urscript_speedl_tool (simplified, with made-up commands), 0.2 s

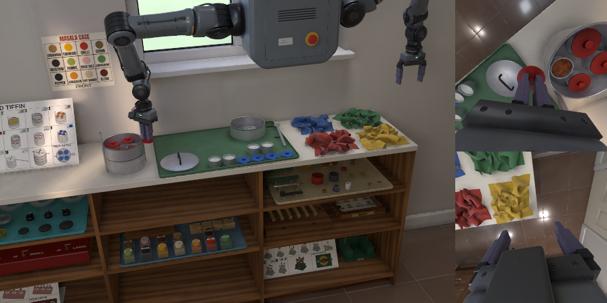R 776 697 2005, 0 100 0, 98 0 22, 94. L -372 829 1796, 0 100 0, -83 0 56, 14. Base. Camera 1822, -2 45 89, 100 4 0

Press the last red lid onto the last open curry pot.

right: speedl(in_tool([0.000, 0.000, 0.000, 0.00, 0.00, 0.00]), a=5)
right: rq_move(0)
left: speedl(in_tool([0.081, 0.189, -0.007, 0.00, 0.00, 0.00]), a=5)
left: rq_move(255)
set_base([0.000, 0.000, 0.00])
